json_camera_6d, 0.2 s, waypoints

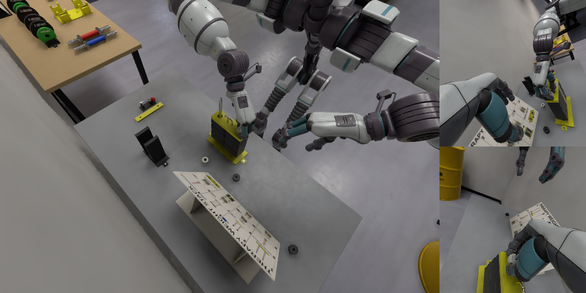R 89 -71 806, -4 50 87, 27 84 -47, 19, tips 20 36 153, 34 72 155, 9 79 154. L 229 -11 586, -33 43 84, 94 26 23, 66, tips 22 -15 153, 30 -101 154, 5 -102 155. Base. Camera 881, 3 -50 -87
{"right": {"position": [0.089, -0.071, 0.806], "rotation": [0.962, -0.216, 0.164, 0.269, 0.839, -0.472], "gripper": 0.019, "thumb": [0.020, 0.036, 0.153], "index": [0.034, 0.072, 0.155], "middle": [0.009, 0.079, 0.154]}, "left": {"position": [0.229, -0.011, 0.586], "rotation": [0.117, -0.862, 0.493, 0.937, 0.261, 0.233], "gripper": 0.066, "thumb": [0.022, -0.015, 0.153], "index": [0.030, -0.101, 0.154], "middle": [0.005, -0.102, 0.155]}, "base": [0.000, 0.000, 0.000]}

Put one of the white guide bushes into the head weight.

{"right": {"position": [0.089, -0.071, 0.806], "rotation": [0.962, -0.216, 0.164, 0.269, 0.839, -0.473], "gripper": 0.018, "thumb": [0.020, 0.035, 0.153], "index": [0.034, 0.073, 0.155], "middle": [0.009, 0.078, 0.154]}, "left": {"position": [0.229, -0.010, 0.586], "rotation": [0.117, -0.862, 0.493, 0.937, 0.260, 0.233], "gripper": 0.066, "thumb": [0.022, -0.014, 0.154], "index": [0.030, -0.101, 0.155], "middle": [0.005, -0.101, 0.154]}, "base": [0.000, 0.000, 0.000]}
